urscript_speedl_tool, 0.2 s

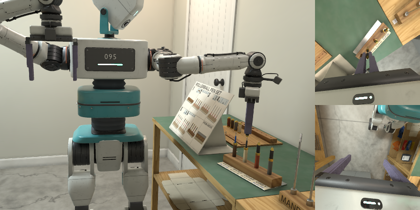R -347 135 1039, 0 100 0, 98 0 20, 128. L 349 321 1112, 0 100 0, -25 0 -97, 11. Base. Camera 486, 1 21 98, 100 -3 0

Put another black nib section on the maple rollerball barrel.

speedl(in_tool([0.000, 0.000, 0.000, 0.00, 0.00, 0.00]), a=5) # right
rq_move(0) # right
speedl(in_tool([0.000, 0.001, 0.095, 0.00, 0.00, 0.00]), a=5) # left
rq_move(254) # left
set_base([0.000, 0.000, 0.00])
